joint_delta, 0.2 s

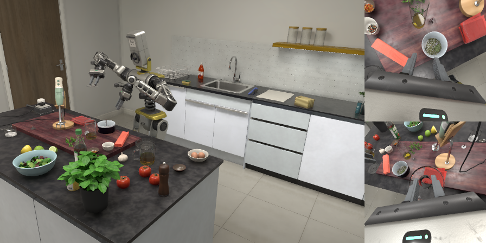R joints 143 60 -117 133 -93 47 47, 422 -121 299, 65 44 -62, 56 -83 0, 31. L joints 62 61 -36 119 -101 94 23, 452 249 215, 45 -22 -87, -43 -90 1, 42. Torso joints 474. Base. Camera 1465 1851 831, -67 -65 -36, -71 71 3

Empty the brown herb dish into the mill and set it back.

R501501500501499500501490 L500500500500500501500500 B501501569
